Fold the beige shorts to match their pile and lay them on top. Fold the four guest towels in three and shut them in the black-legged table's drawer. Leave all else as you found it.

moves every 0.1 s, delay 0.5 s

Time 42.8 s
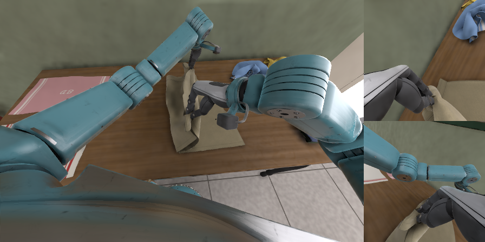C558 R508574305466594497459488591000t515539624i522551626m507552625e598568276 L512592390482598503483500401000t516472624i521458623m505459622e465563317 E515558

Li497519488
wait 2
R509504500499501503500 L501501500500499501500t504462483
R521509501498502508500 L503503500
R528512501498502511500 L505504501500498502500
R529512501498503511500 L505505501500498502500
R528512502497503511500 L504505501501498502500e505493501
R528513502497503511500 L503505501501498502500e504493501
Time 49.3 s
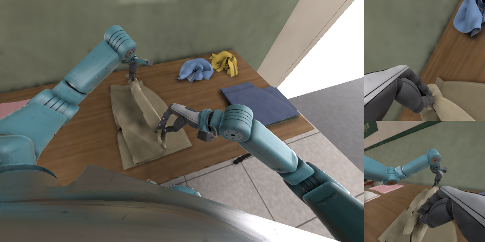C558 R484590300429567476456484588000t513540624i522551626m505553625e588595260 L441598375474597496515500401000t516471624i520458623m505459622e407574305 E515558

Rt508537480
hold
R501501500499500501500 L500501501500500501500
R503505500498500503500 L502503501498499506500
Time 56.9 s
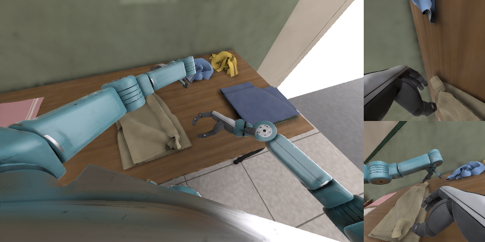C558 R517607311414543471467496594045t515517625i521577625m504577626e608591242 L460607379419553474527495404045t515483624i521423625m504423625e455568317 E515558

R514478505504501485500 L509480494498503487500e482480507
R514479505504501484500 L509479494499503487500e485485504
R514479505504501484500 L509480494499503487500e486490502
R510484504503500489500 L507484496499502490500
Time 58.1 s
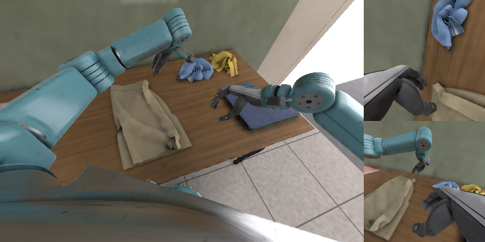C558 R532588316445582482468500595045t515517625i521577625m504577626e618569254 L470588374445582482511485402045t515483624i521423625m504423625e438556322 E515558

R452510504504497492500t500484500i500516500m500516500 L462495483502506488500e439498487
R452510505504497492500t500482500i500517500m500518500 L462495482502506488500e438493482
R454510504504497492500t500482498i500517499m500518499 L463494482501506488500
R454511504504497491500t500487498m500513499 L463494482501506488500
R453511504504497491500i500506499 L462494482501507488500
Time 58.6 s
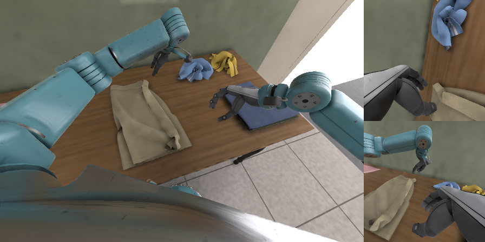C558 R527590316449584482466500594051t515514625i521580625m504580626e613571260 L466587372449584483507485401045t515483624i521423625m504423625e427558320 E515558

R453510504504496491500 L462495483501507488500
R454510504504496492500 L463495482501506488500
R454510504504497492500e454493521 L463495482501506488500
R454511504504497491500 L462495482501506488500
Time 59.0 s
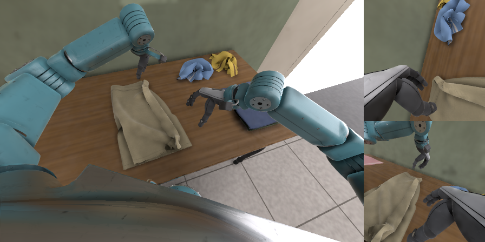C558 R508594318460590484462499592095t515493624i521603625m504602626e597573274 L451586365463592491496488401045t515483624i521423625m504423625e403556311 E515558

R453510504504497491500e452485517 L462494483501507488500
R453510504504497492500e453473517 L463494483501507487500
R457510504504497493500e456471514 L465495484501506488500
R473506503503498496500 L477497490501503492500
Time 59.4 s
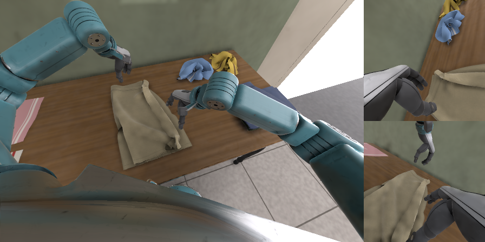C558 R489599320472595487457500590096t515488623i521604625m504606625e578572284 L436584357478598496484492402045t515483624i521423625m504423625e382550292 E515558

R490502501501499499500 L491499497
hold
hold
R500500500500500500500
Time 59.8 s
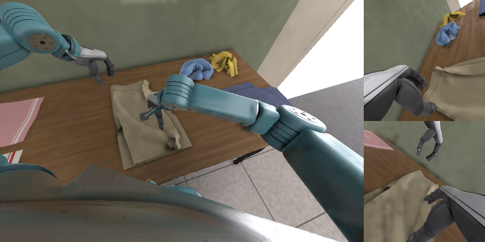C558 R469604322485599492453500588096t515488623i521604625m504606625e558563290 L422582350495600499473498404045t515483624i521423625m504423625e370533269 E515558

hold
R501503500
R501510500
R500517500
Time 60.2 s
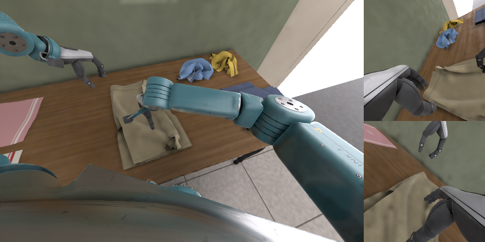C558 R465604322488599493451500587096t515488623i521604625m504606625e555562291 L418581348500600500472500404045t515483624i521423625m504423625e369530265 E515558

R500519500
R500520500
R500520500
R500520499
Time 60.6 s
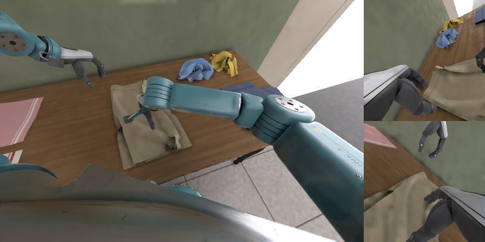C558 R465605322488599493451500587096t515488623i521604625m504606625e555563290 L418581348500600500472500404045t515483624i521423625m504423625e369530266 E515558

R500520500
R500517500e499506497
R500510500e499501499
hold
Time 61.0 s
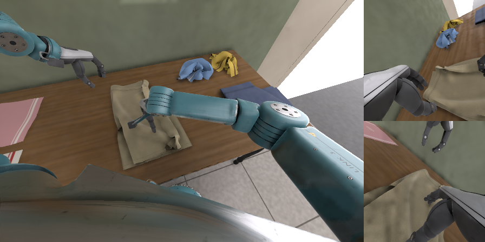C558 R465613322488599493451500587096t515488623i521604625m504606625e555567289 L418581348500600500472500404045t515483624i521423625m504423625e369530266 E515558

hold
hold
R507500501
R513500503500501500500
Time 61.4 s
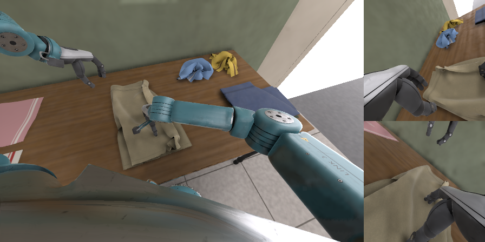C558 R465621322488599493451500587096t515488623i521604625m504606625e554570287 L418581348500600500472500404045t515483624i521423625m504423625e369530266 E515558

R516500504
R516500504
R516500503
R516500503m500499501
